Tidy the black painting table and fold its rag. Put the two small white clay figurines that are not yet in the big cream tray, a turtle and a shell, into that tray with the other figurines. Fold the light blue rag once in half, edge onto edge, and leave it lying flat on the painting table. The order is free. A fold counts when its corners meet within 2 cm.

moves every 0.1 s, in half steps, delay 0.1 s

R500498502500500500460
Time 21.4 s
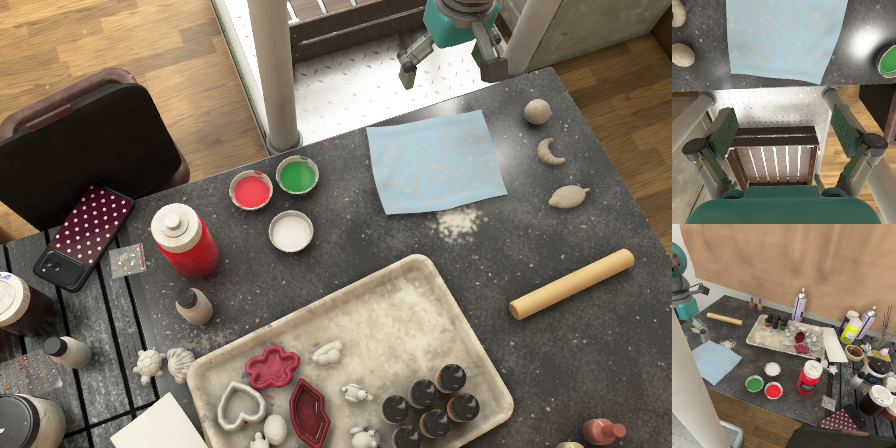C568 R538661370500600500406500465096

R508508499500502500460
R521524495500504500460
R538544490500506500500
R553560486498510500460
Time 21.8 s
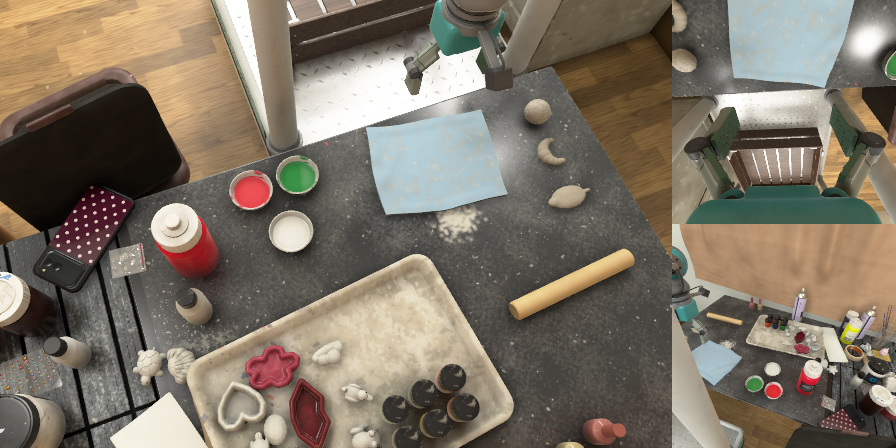C568 R543666369499600500405499468082

R561570483498512498460
R563572484500514498477
R563572484500514498500
R561572483498512498500
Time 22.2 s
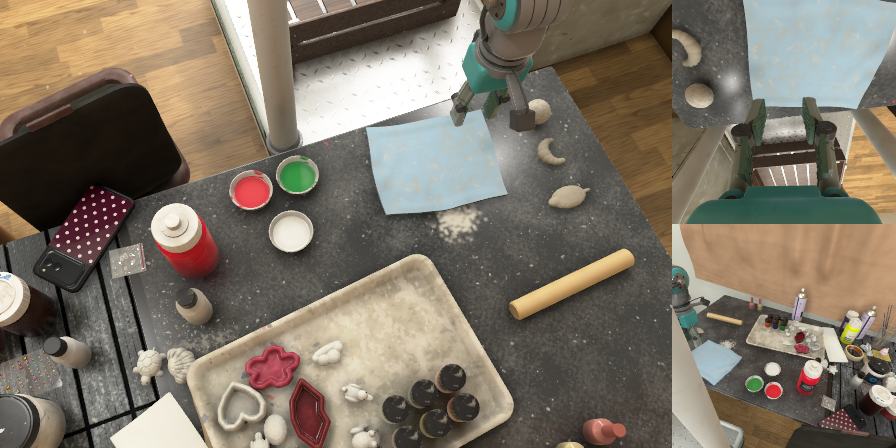C568 R557683365499600501403499477040

R553560486498510498500
R540542490498508498500
R523522494
R509506497
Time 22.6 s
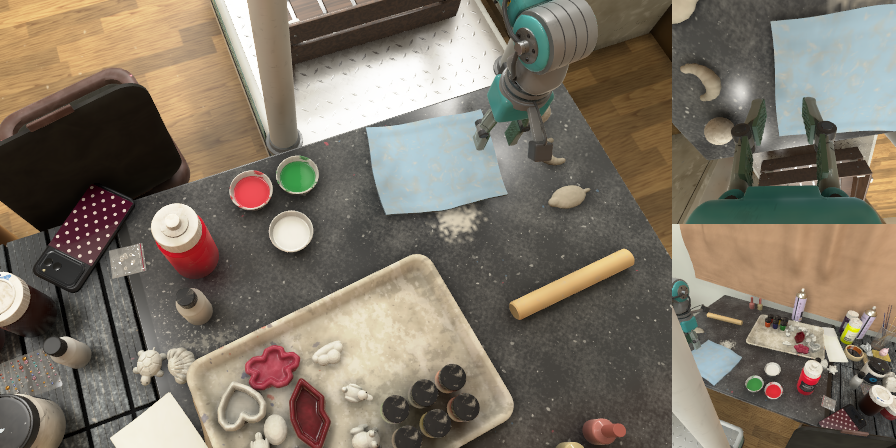C568 R566693363499600500402499483040

hold
hold
hold
hold
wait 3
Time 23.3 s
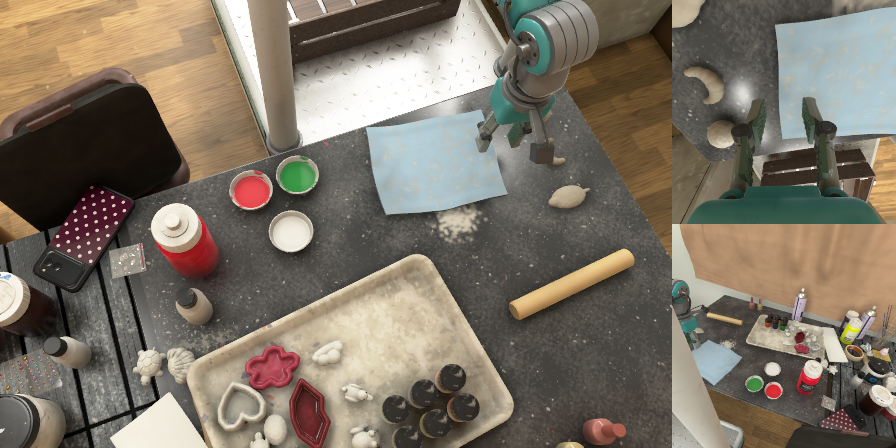C568 R566693363500600500402500483040

R496516501
R492534501
R494534499
R498526500
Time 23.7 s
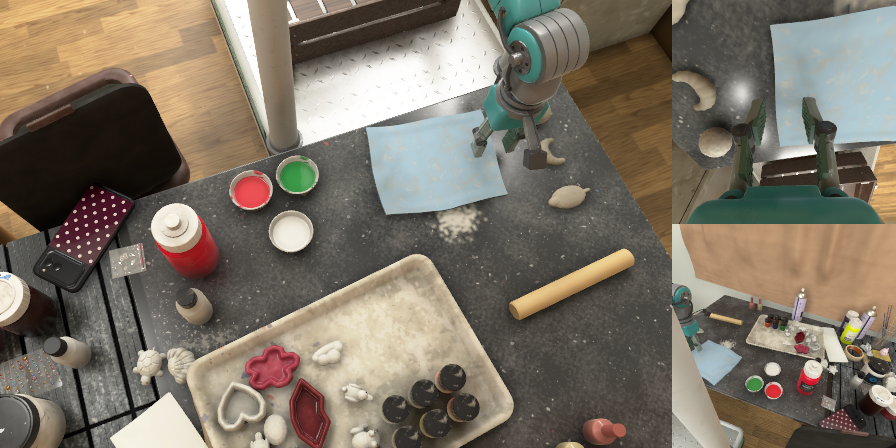C568 R565699363500600500402500483040

R500518502
R500512500
hold
hold
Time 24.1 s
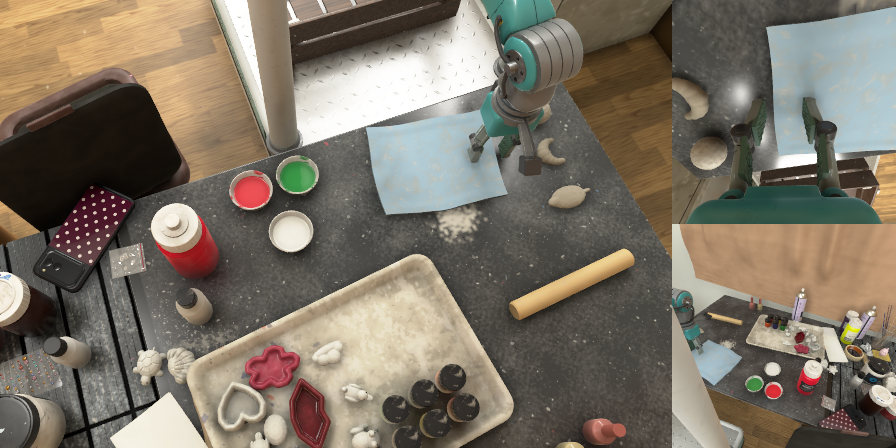C568 R565701363499600500401499483040

hold
R502506502500500498460
hold
hold
hold
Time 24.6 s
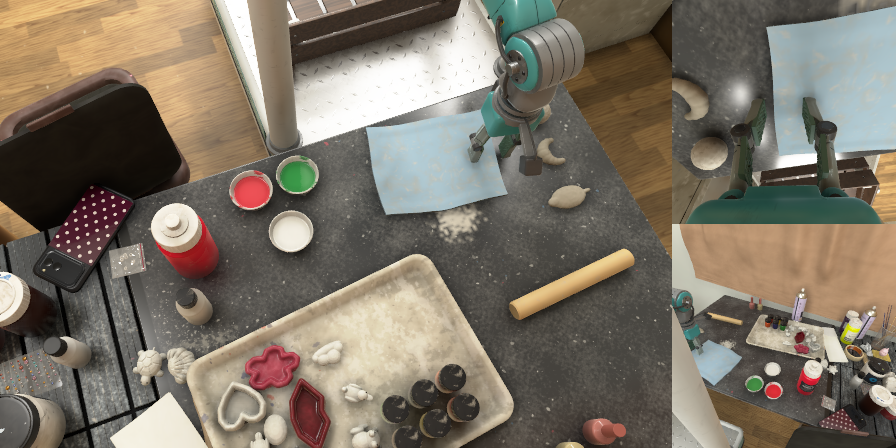C568 R565701363499600500401499483040

hold
R500508502
hold
hold
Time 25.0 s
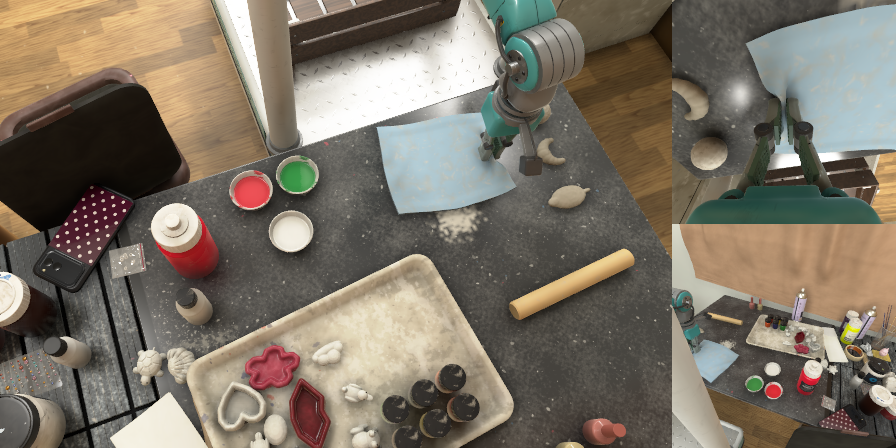C568 R565701363499600500401499483004

R500498502
R498482502
R492464501
R484452497
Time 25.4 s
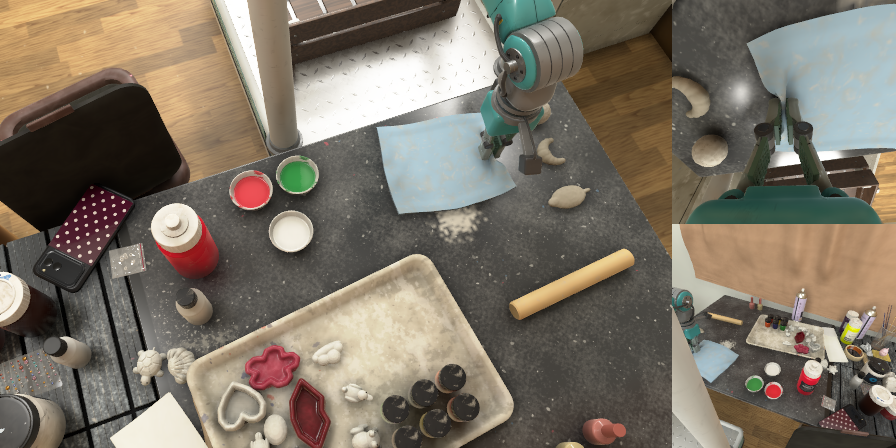C568 R564699363500600500401500483004

R484460497
R492480501
hold
hold
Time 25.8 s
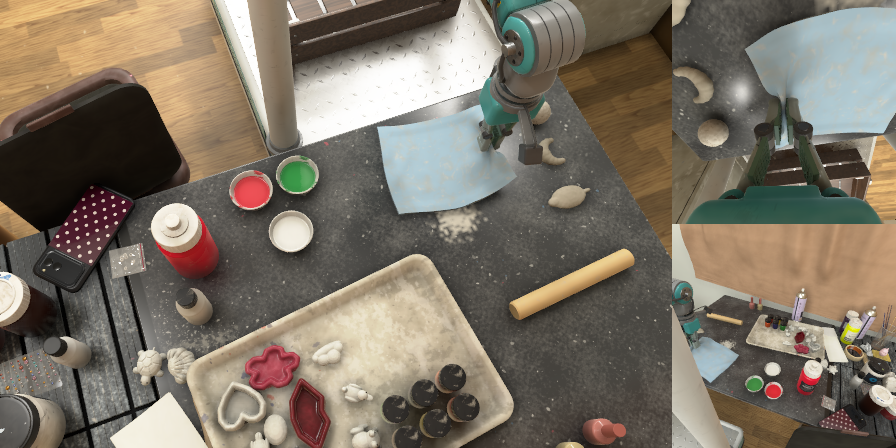C568 R562692362500600500401500483004

hold
R486482498
R470464495
R453456492
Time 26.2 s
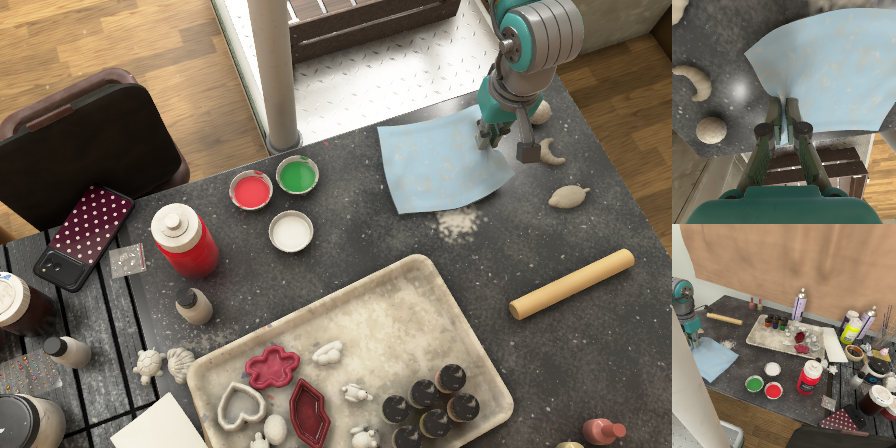C568 R560690362500600500401500483004

R441460491
R431478489
R427500488
R433518489
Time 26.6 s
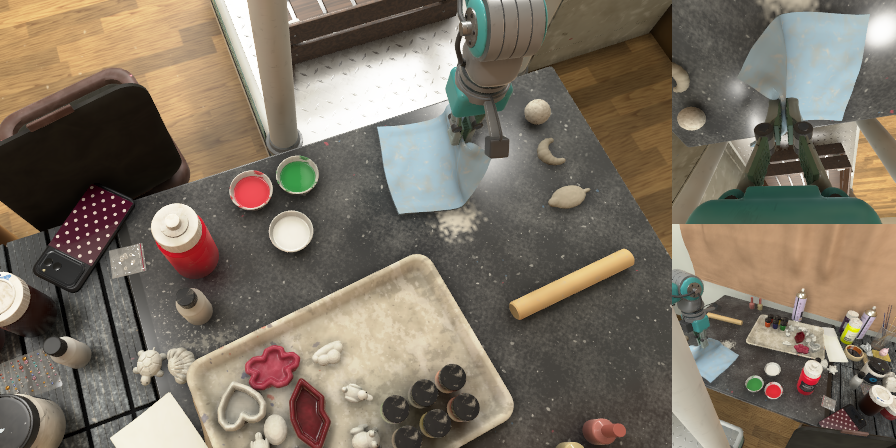C568 R547683359501600500401501483004

R443528491
R454536495
R466538495
R476536496
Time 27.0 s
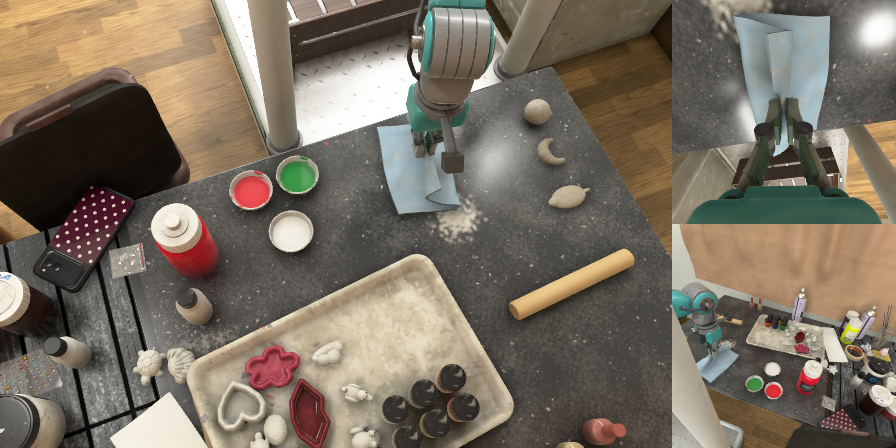C568 R535690358501600500401501483004

R482530497
R490518500
hold
hold
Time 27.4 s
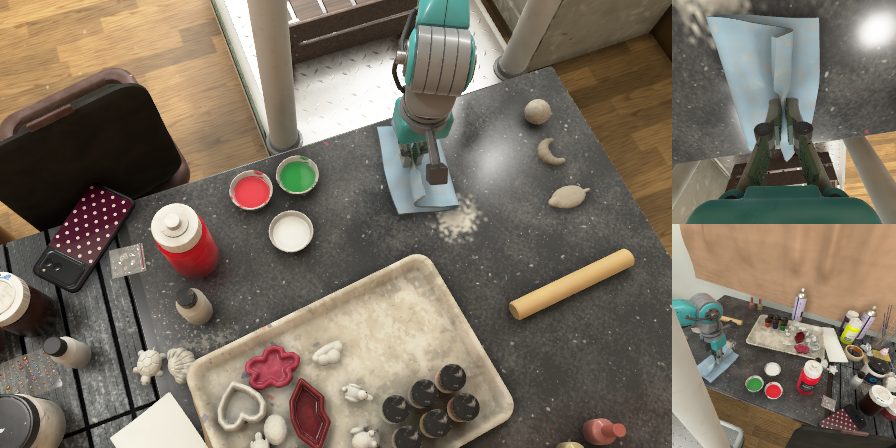C568 R532696357500600500401500483004

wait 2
R498498500500500500536
hold
R500498502
hold
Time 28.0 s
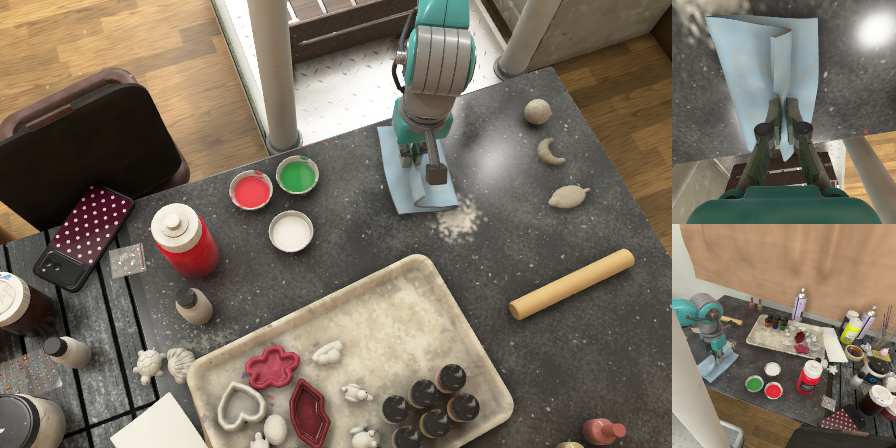C568 R532696357500600500401500483007

hold
hold
hold
hold
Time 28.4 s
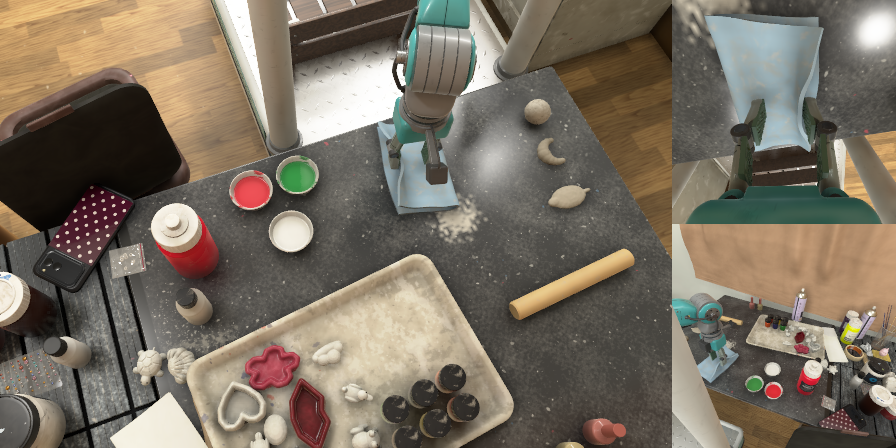C568 R532696357500600500401500483040

R486500498
R460504494
R449510490
R451514490
R464512494
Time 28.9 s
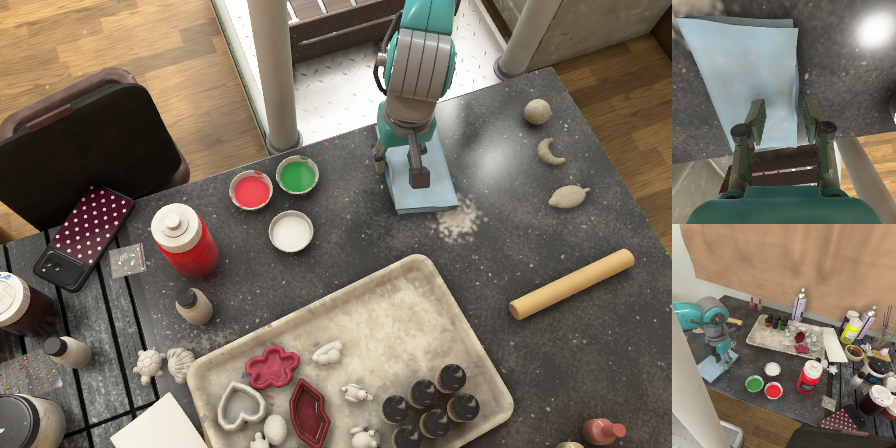C568 R524698355501600500401501483040

R480508497
R492504499
hold
hold
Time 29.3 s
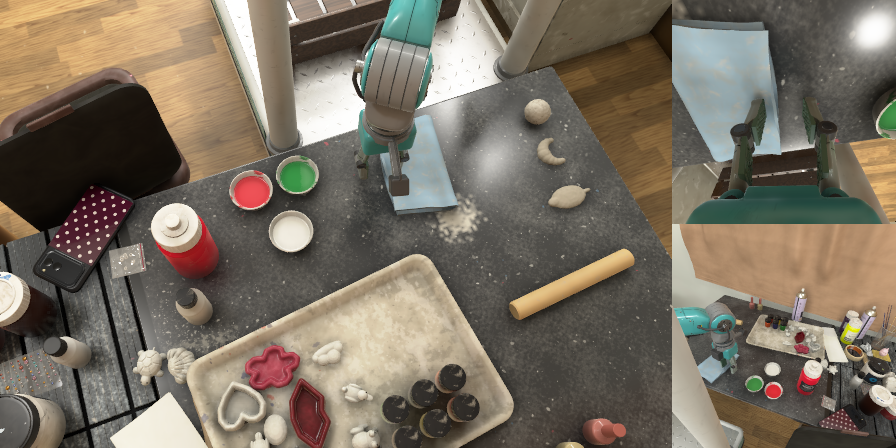C568 R520700354500600500401500483041

R498474500500500500517
R493448495
R474436470496510501500
R456434444492520501500
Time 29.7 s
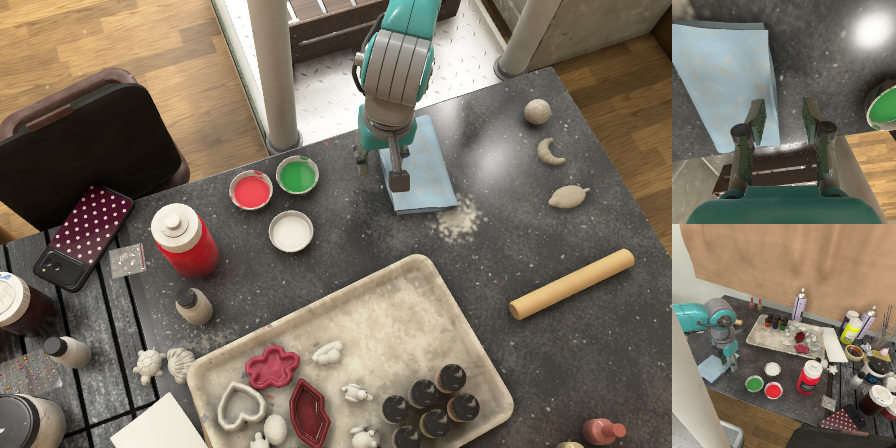C568 R519694354500600500401500483040

R442438430490524500500
R437444425490526500500
R437446425490526500500
R437448423489524502500
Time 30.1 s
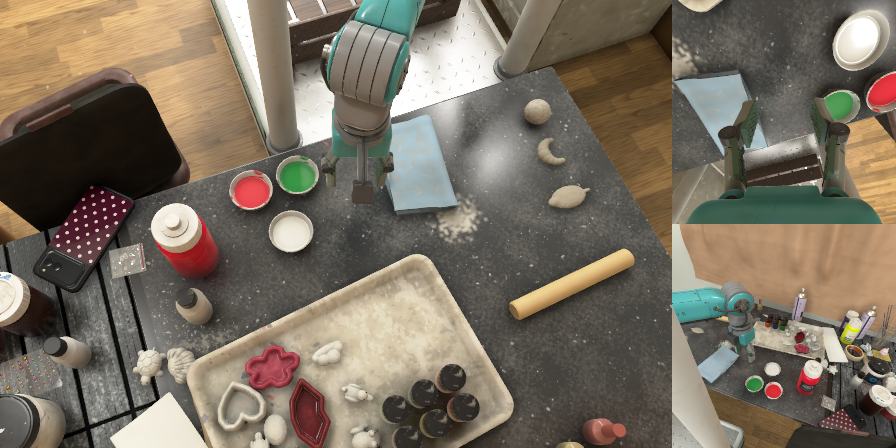C568 R508681339499600493400499500058

R435450423489524502500
R431454422490526500500
R429458424488526502500
R427464424488526502500
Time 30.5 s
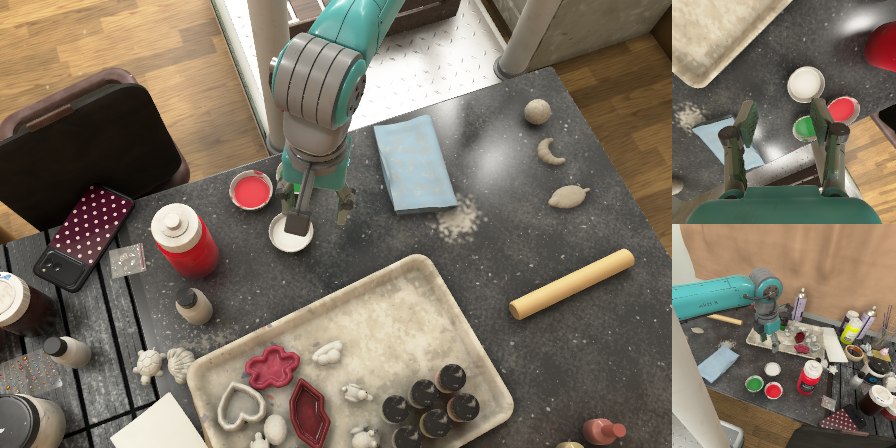C568 R494670322497599486402500519058

R425472423487528504500
R421480423489530506500
R419492426489532506500
R418504430487532508500
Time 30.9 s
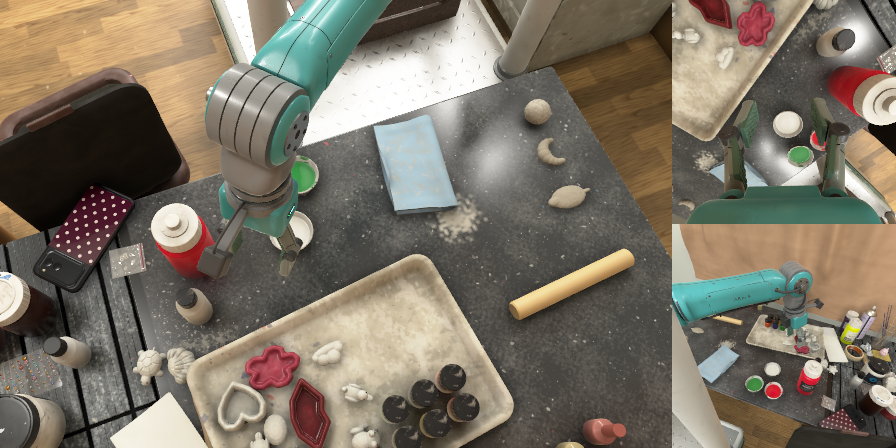C568 R475664302489597478410500543058

R417522436487532508500
R416538442489532508500
R419550451490530511500
R422560455490526511500
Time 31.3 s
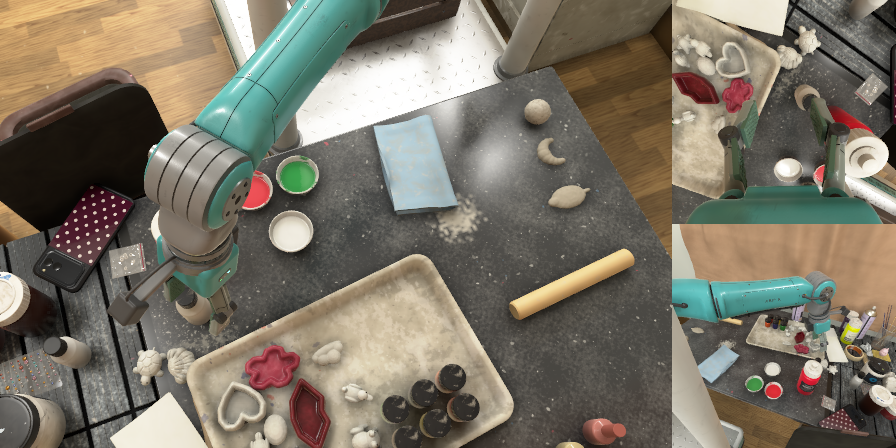C568 R458670290480594474421500561058

R425568462491524509500
R432570469491524509500
R449558480493518507500
R465540488495512505500
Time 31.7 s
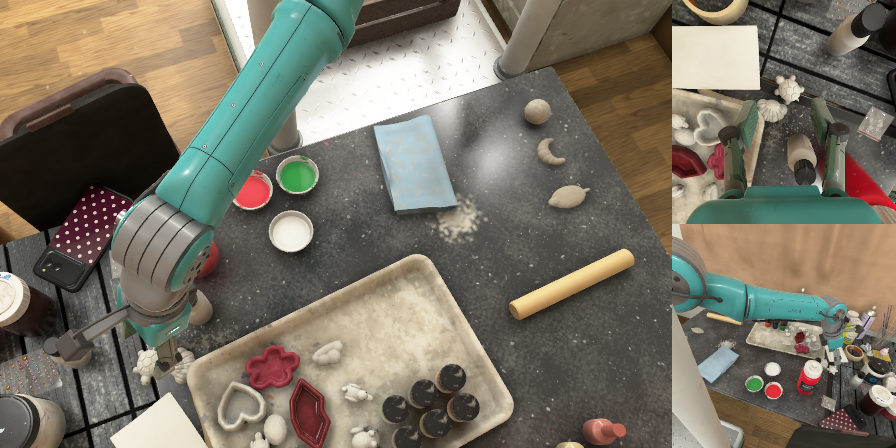C568 R441684280469591473434500576058

R483520495497506504500
hold
hold
hold
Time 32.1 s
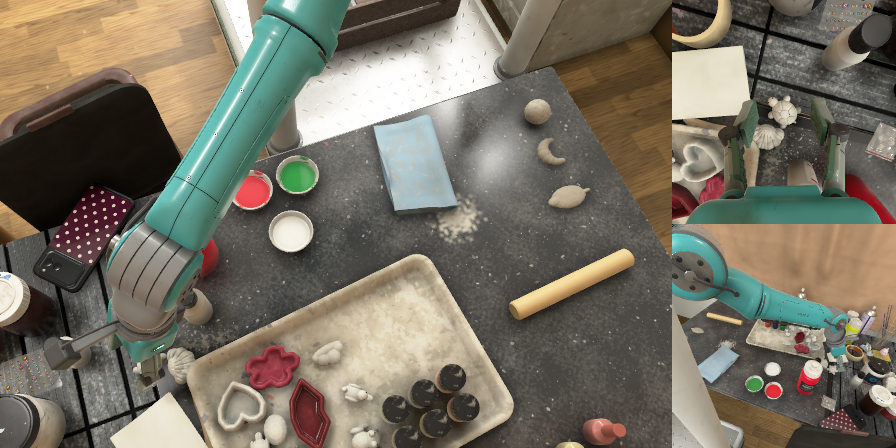C568 R437690278466590473439500579058

hold
hold
R502498502
hold
R502496502
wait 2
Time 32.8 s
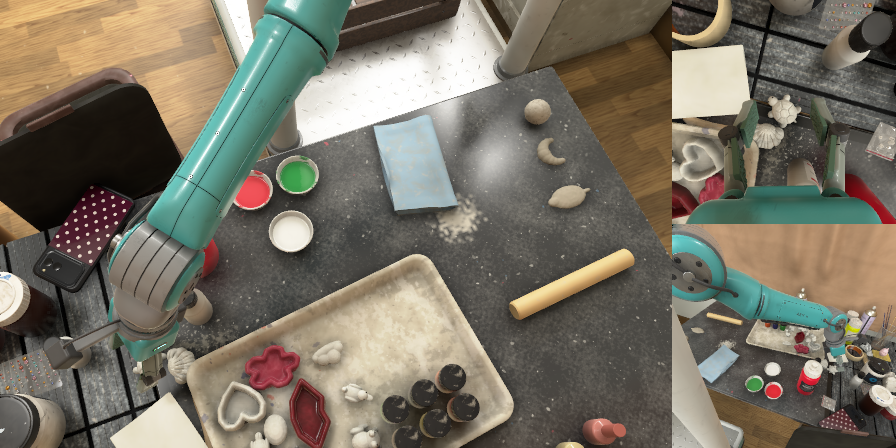C568 R437690279465590473439500579058

hold
R502522502500502498500
R504542503502502498500
R502542502
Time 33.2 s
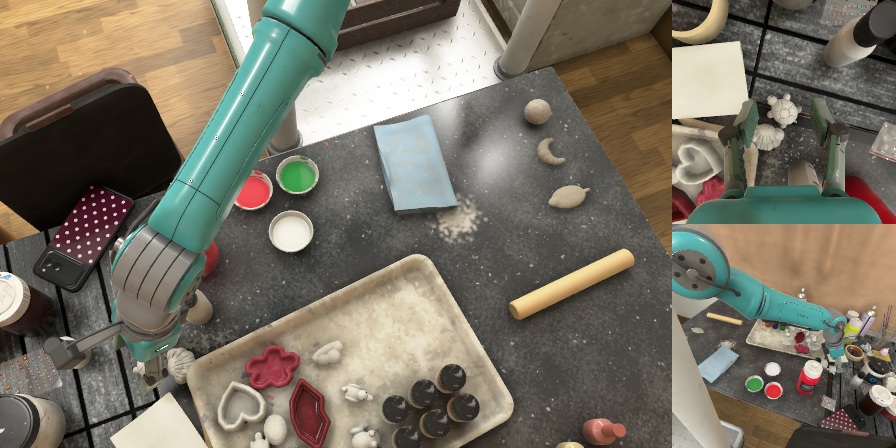C568 R437695279466590474439500580058

R502532502500500498500
R500522502
R500514502
hold
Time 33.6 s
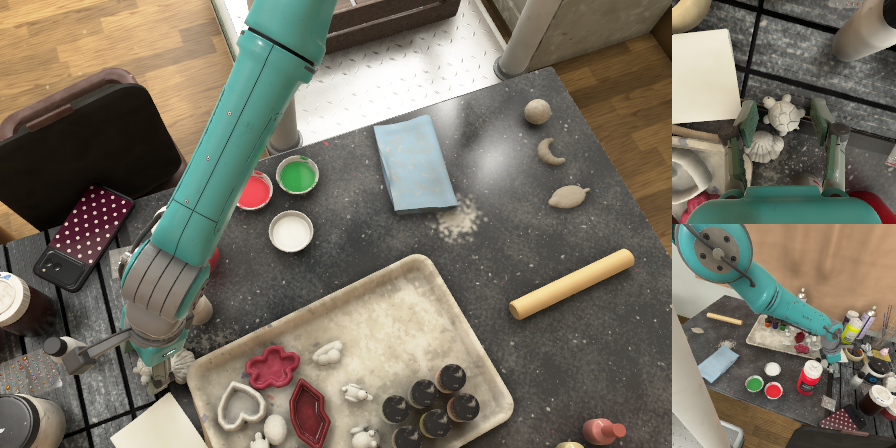C568 R437701279467591474439500580058

R502498502
hold
hold
R502500502500500500486
hold
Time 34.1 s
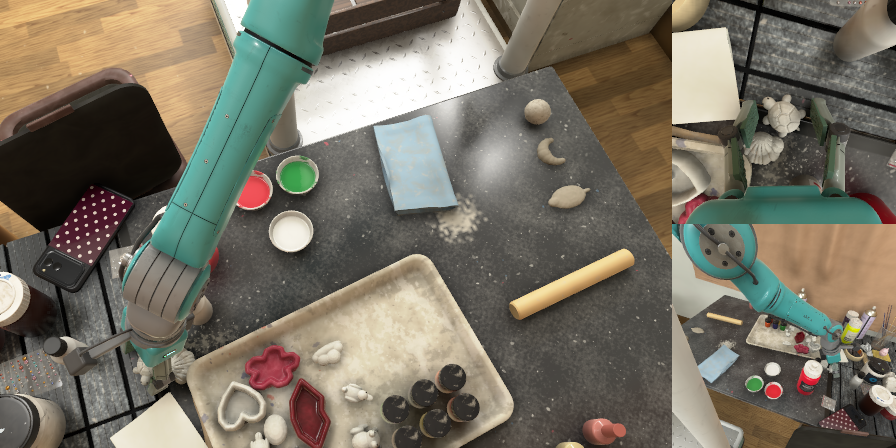C568 R437701279467591474439500579058

hold
hold
hold
hold
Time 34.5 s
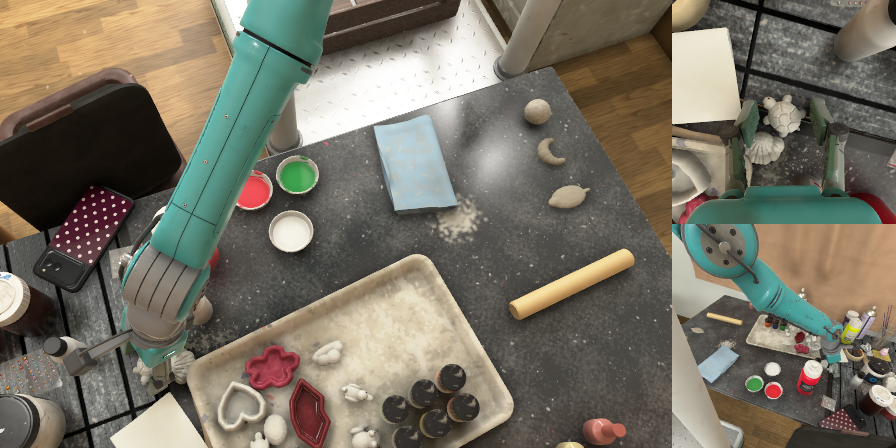C568 R437701279467591475439500579051

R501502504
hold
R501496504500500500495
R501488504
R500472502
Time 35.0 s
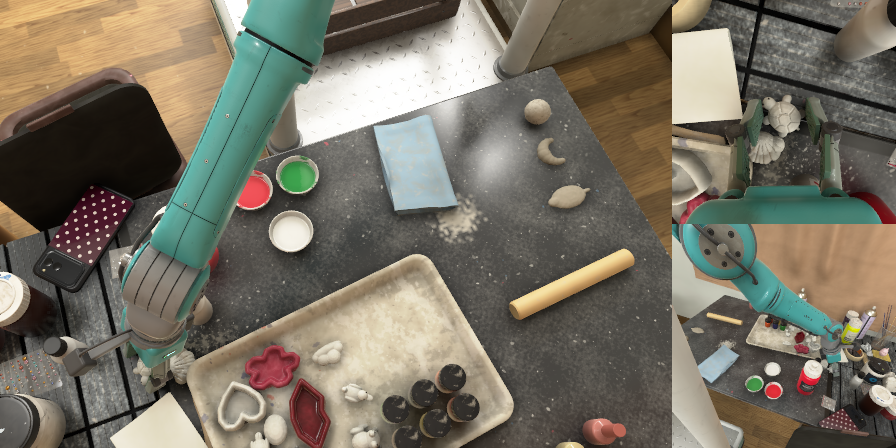C568 R437701279467591475439500579047

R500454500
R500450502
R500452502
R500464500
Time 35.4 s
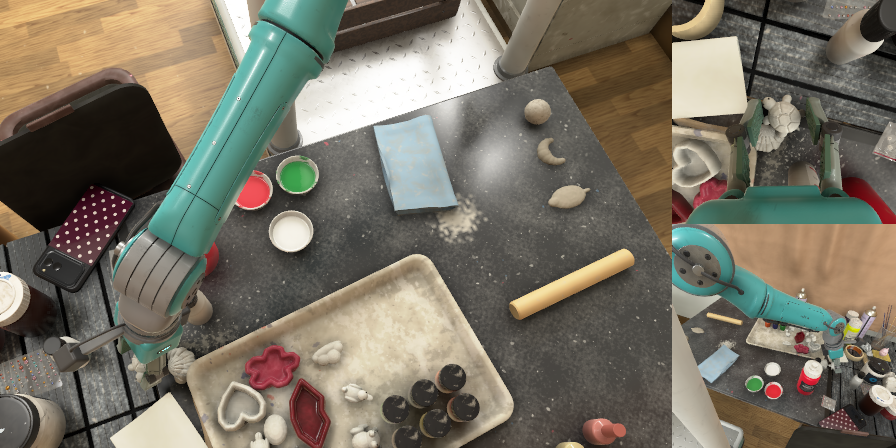C568 R437692279467591475439500579048

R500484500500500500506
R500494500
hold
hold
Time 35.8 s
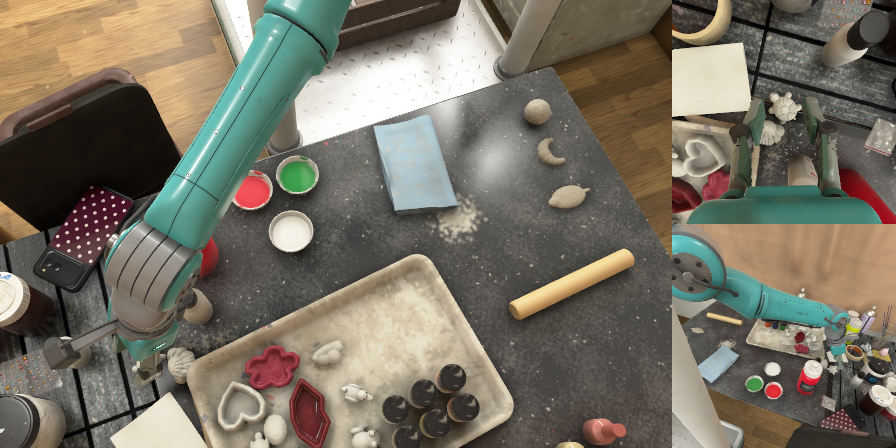C568 R437689279467591475439500579042

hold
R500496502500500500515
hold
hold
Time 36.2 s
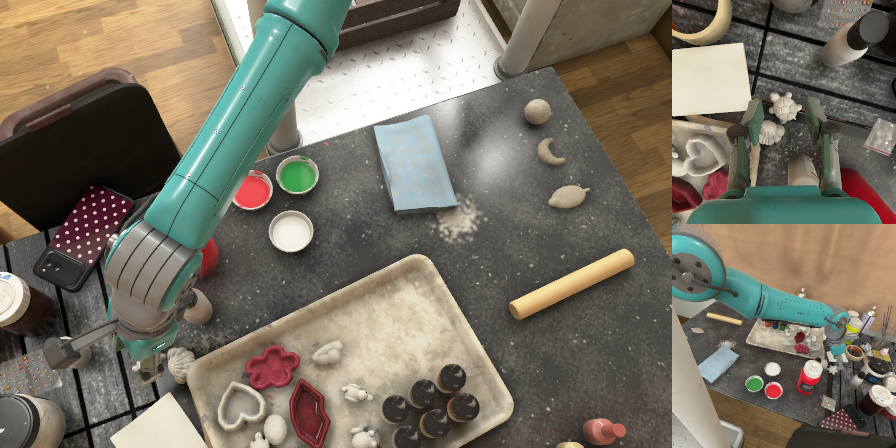C568 R437689279467591475439500579052

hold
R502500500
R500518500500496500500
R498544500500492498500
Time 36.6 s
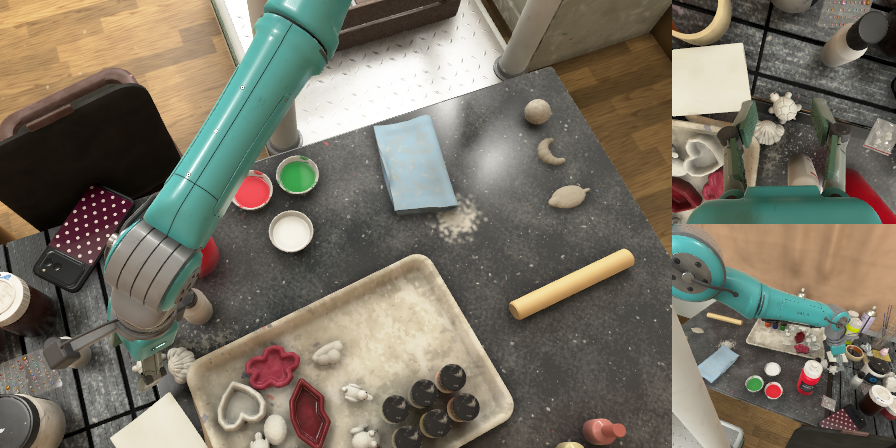C568 R437689279467591475439500579059

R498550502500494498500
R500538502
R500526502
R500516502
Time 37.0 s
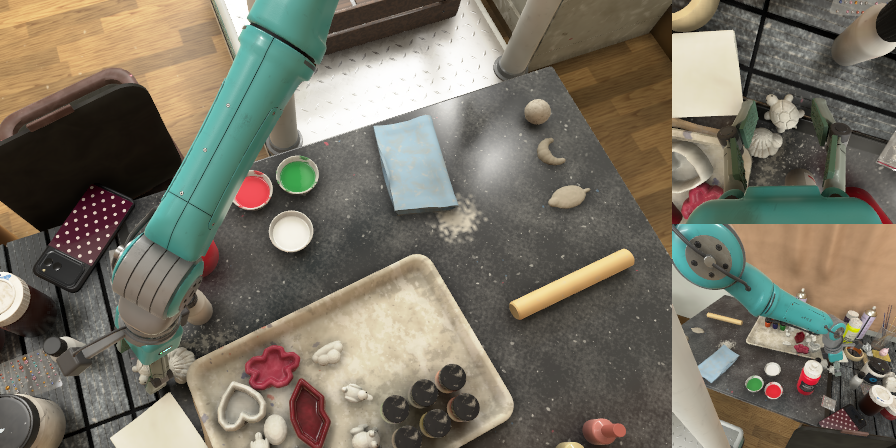C568 R437699279468591474436500577059

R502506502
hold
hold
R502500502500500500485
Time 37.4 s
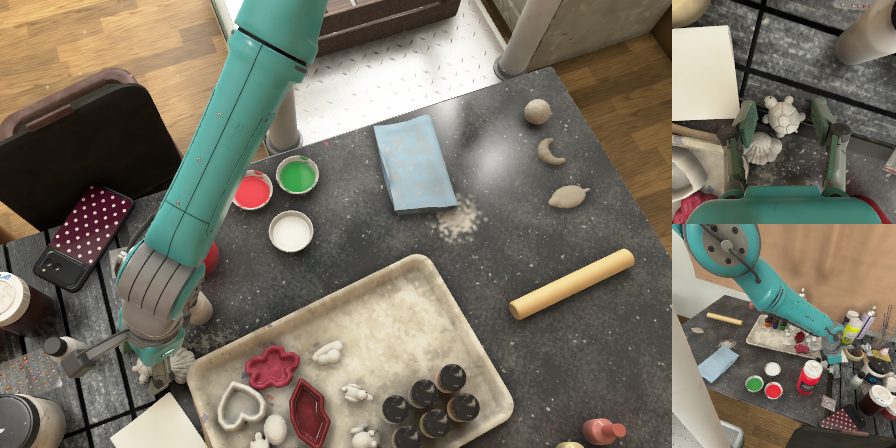C568 R437701279468591474436500577059

hold
hold
hold
hold
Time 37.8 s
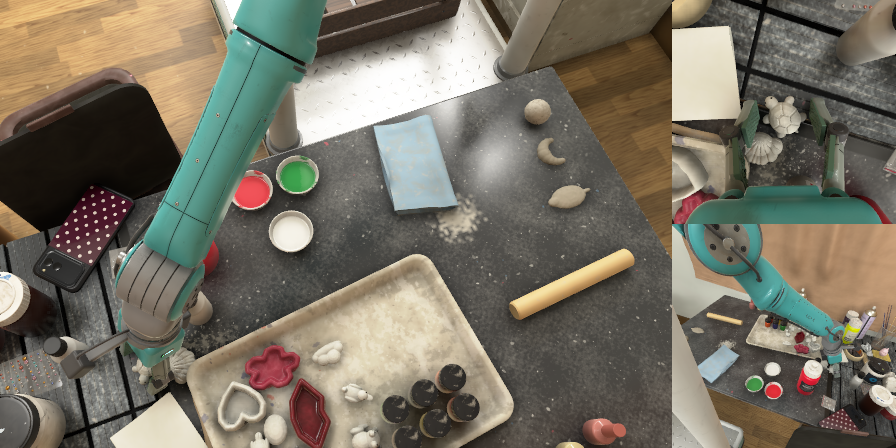C568 R437701278469591474436500577050

hold
R503500505
R501492504500500500495
R502478502
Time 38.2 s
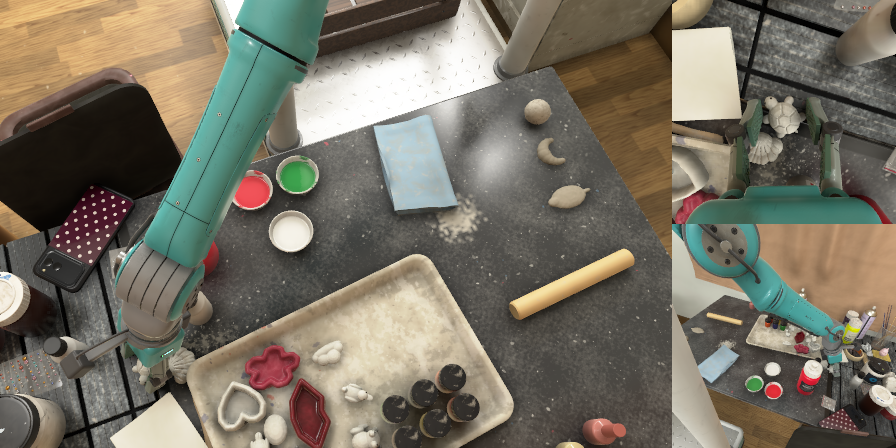C568 R437701279469591474436500577048

R500460500
R502450502
R502452502
R502460502
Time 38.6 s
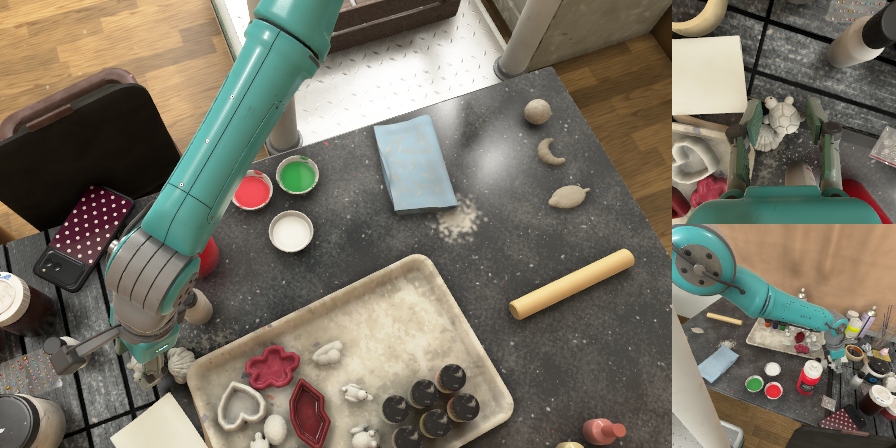C568 R437693279469591474436500577048

R500476500
hold
hold
hold
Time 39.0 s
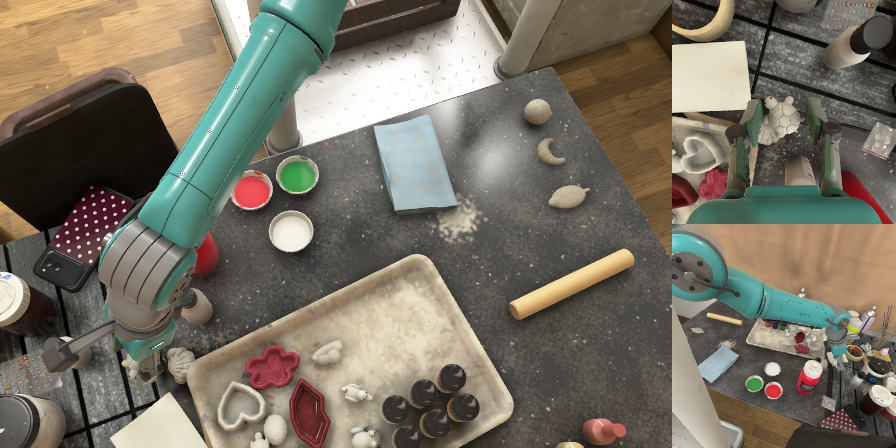C568 R437689279469591474436500577048

R525492498500502500500
R552488492500504500500
R579484490500506500500
R597480489498508500500
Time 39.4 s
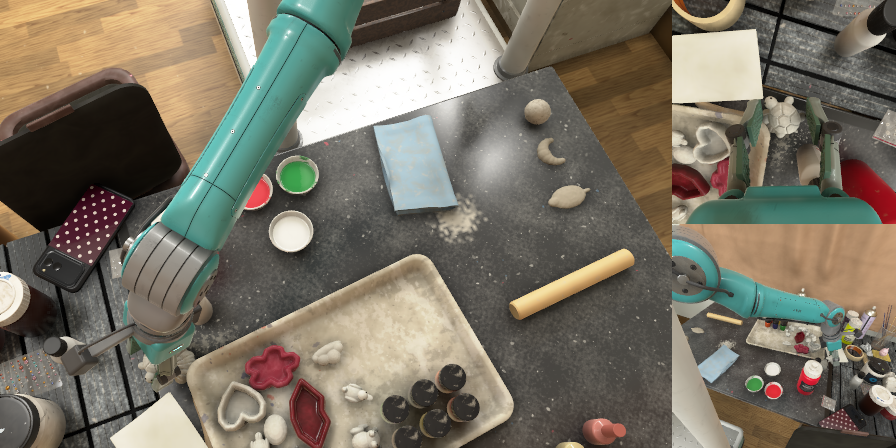C568 R445688277468591475438500578048

R607482491500510500500
R608486495500510500500
R609490501500510500500
R610494507500510500500
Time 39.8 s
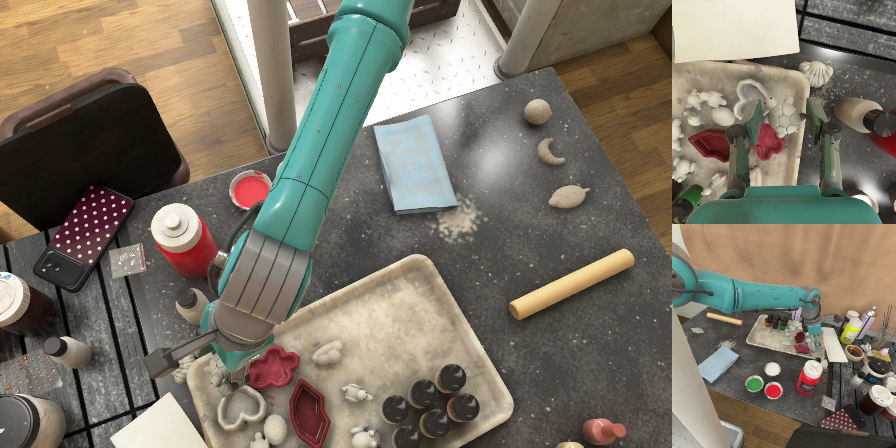C568 R468684276466591477444500583048

R609498515500510500500
R608502521500510500500
R607506527500510498500
R604512535500510498500
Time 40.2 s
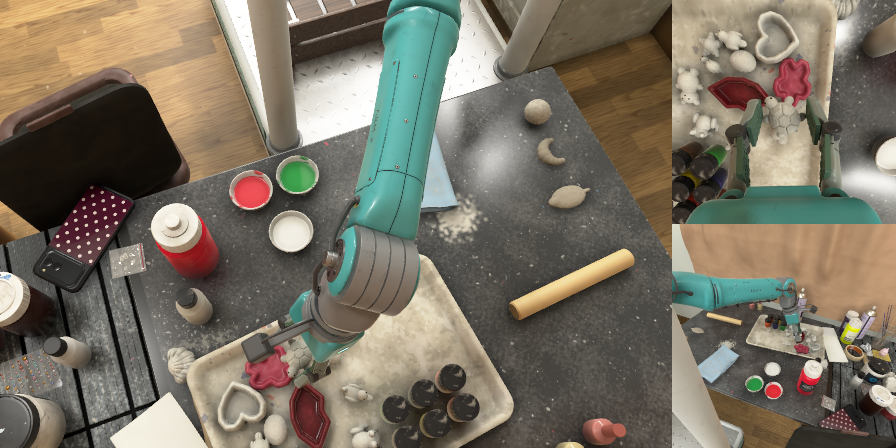C568 R492684280464591480450500587048

R601518540500510498500
R593526541500510500500
R562548528500508500500
R532564517
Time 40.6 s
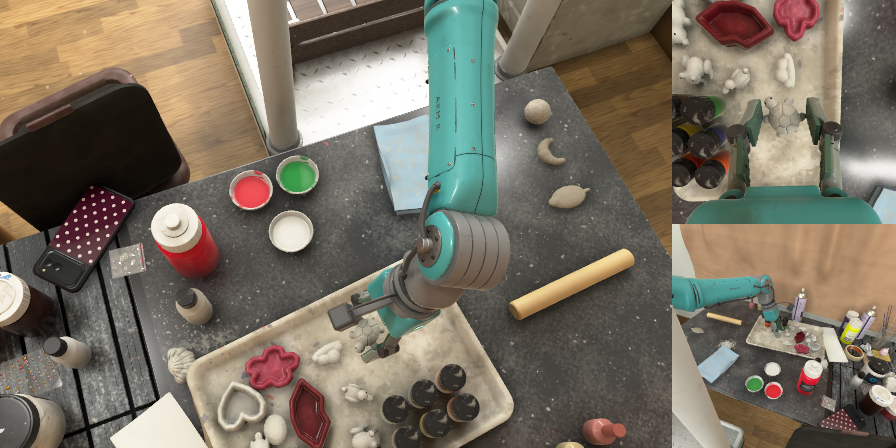C568 R514692288462591483458499591048

R513554506
R504534503498500498500
R500514500
hold
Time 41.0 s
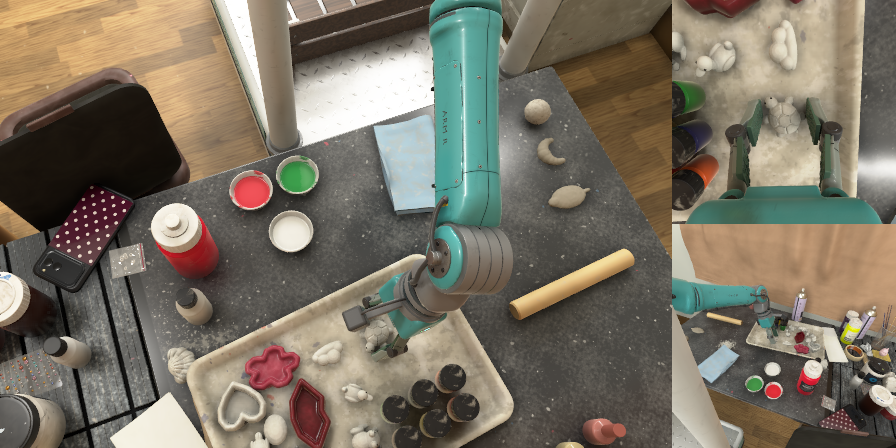C568 R516700289463591483458500591048

hold
R500502502500500500510
hold
hold
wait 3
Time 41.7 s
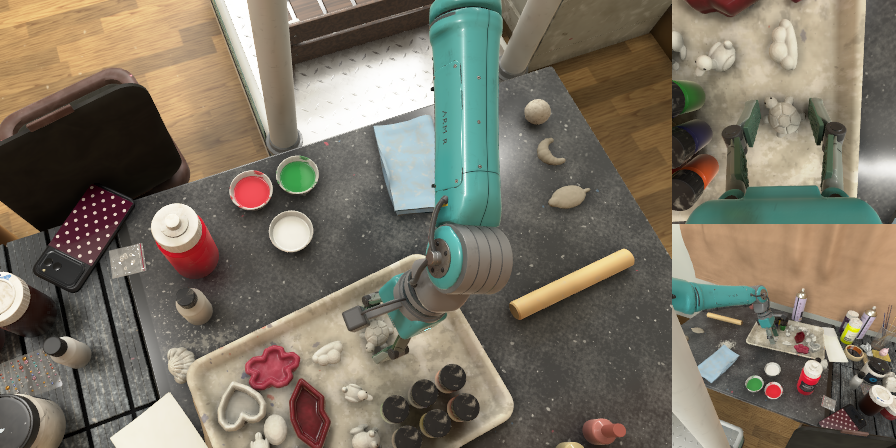C568 R516701289463591483458500591058

R498486502
R496466501
R486450498498506498500
R468448495499516494500
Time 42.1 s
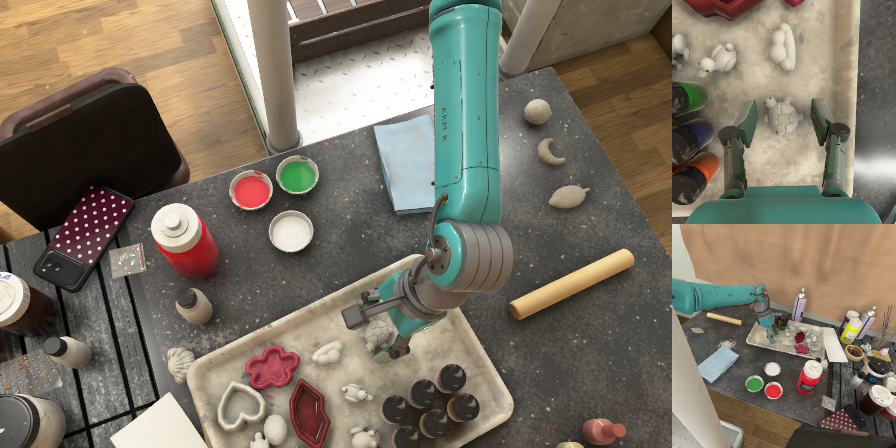C568 R515696289463591483459500591058

R452456494500524490500
R440466493498528488500
R435474492498532488500
R431478491498532486500
